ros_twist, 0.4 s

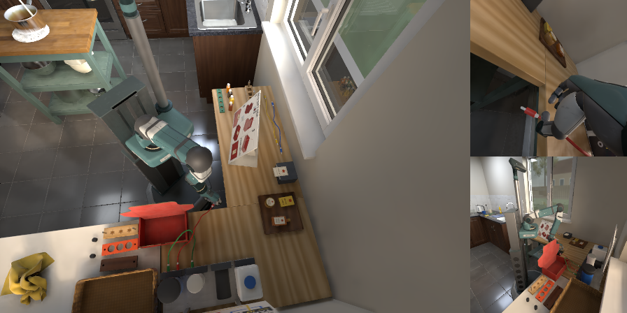R 425 -1 786, 13 -22 -97, 96 29 6, 12, tips 17 28 105, 18 65 107, 6 44 73. Base. Camera 661 -209 2037, -23 38 -89, 78 62 6

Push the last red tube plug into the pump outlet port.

twist: {linear: {x: 0.011, y: -0.010, z: -0.111}, angular: {x: -0.03, y: -0.25, z: -0.01}}
gripper: {position: 0.013}
thumb: {thumb_x: 0.000, thumb_y: 0.005, thumb_z: 0.001}
index: {index_x: 0.000, index_y: -0.004, index_z: 0.002}
middle: {middle_x: 0.000, middle_y: 0.000, middle_z: 0.000}
cmd_vel: {linear: {x: 0.000, y: 0.000}, angular: {z: 0.000}}
